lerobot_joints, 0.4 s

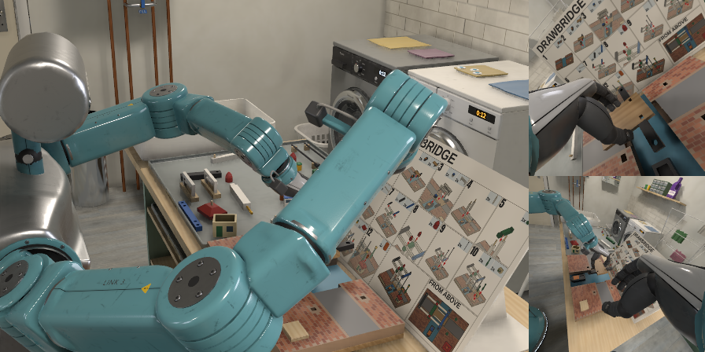R joints 138 57 -91 77 133 -90 -6, 506 -277 293, -26 27 -93, 71 70 1, 38, tips 15 20 124, 21 74 126, 4 73 125. L joints 117 10 -91 89 67 -83 85, 592 -22 95, -1 -6 -100, -100 -7 1, 51, tips 15 -13 124, 21 -78 125, 4 -79 125. Torso joints 178. Base. Camera 110 -967 673, 35 85 -39, 93 -37 1
{"right_j1.pos": 138.5, "right_j2.pos": 57.1, "right_j3.pos": -90.6, "right_j4.pos": 76.6, "right_j5.pos": 133.0, "right_j6.pos": -89.7, "right_j7.pos": -5.8, "right_grip.pos": 40, "right_thumb_x.pos": 15.3, "right_thumb_y.pos": 20.2, "right_thumb_z.pos": 124.5, "right_index_x.pos": 21.2, "right_index_y.pos": 73.6, "right_index_z.pos": 125.8, "right_middle_x.pos": 3.8, "right_middle_y.pos": 72.8, "right_middle_z.pos": 125.0, "left_j1.pos": 116.9, "left_j2.pos": 10.3, "left_j3.pos": -91.3, "left_j4.pos": 88.6, "left_j5.pos": 66.6, "left_j6.pos": -83.5, "left_j7.pos": 85.1, "left_grip.pos": 53, "left_thumb_x.pos": 14.9, "left_thumb_y.pos": -13.2, "left_thumb_z.pos": 124.4, "left_index_x.pos": 20.8, "left_index_y.pos": -78.4, "left_index_z.pos": 125.3, "left_middle_x.pos": 3.9, "left_middle_y.pos": -79.1, "left_middle_z.pos": 125.0, "t1.pos": 177.8, "forward.pos": 0.0, "left.pos": 0.0, "turn_left.pos": 0.0}

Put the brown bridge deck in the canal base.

{"right_j1.pos": 138.5, "right_j2.pos": 57.1, "right_j3.pos": -90.6, "right_j4.pos": 76.6, "right_j5.pos": 133.0, "right_j6.pos": -89.7, "right_j7.pos": -5.8, "right_grip.pos": 40, "right_thumb_x.pos": 15.3, "right_thumb_y.pos": 19.5, "right_thumb_z.pos": 124.5, "right_index_x.pos": 21.2, "right_index_y.pos": 74.2, "right_index_z.pos": 125.8, "right_middle_x.pos": 3.8, "right_middle_y.pos": 72.8, "right_middle_z.pos": 124.9, "left_j1.pos": 112.4, "left_j2.pos": 9.9, "left_j3.pos": -92.0, "left_j4.pos": 89.4, "left_j5.pos": 63.0, "left_j6.pos": -78.5, "left_j7.pos": 85.5, "left_grip.pos": 37, "left_thumb_x.pos": 16.1, "left_thumb_y.pos": -32.6, "left_thumb_z.pos": 121.3, "left_index_x.pos": 20.4, "left_index_y.pos": -66.1, "left_index_z.pos": 123.4, "left_middle_x.pos": 4.2, "left_middle_y.pos": -72.5, "left_middle_z.pos": 123.8, "t1.pos": 177.8, "forward.pos": 0.0, "left.pos": -0.1, "turn_left.pos": 0.0}
